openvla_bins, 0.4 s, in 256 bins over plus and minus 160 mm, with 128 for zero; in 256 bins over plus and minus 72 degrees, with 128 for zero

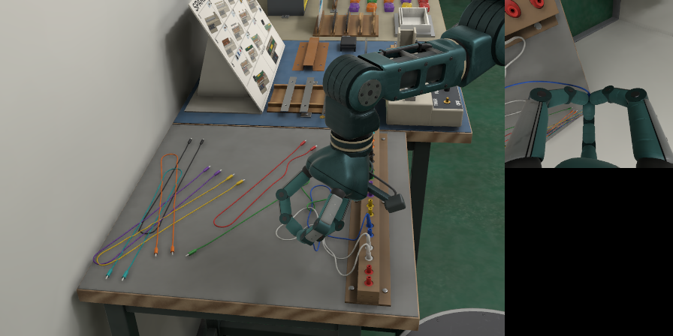R 67 104 900, -50 85 15, -69 -29 -67, 3, tips 0 -10 136, 9 5 136, -8 5 136. Base. Camera 677, -6 -84 -54

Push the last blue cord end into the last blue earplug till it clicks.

154 114 160 123 207 146 0 128 128 128 128 128 128 128 128 128 128 128 128
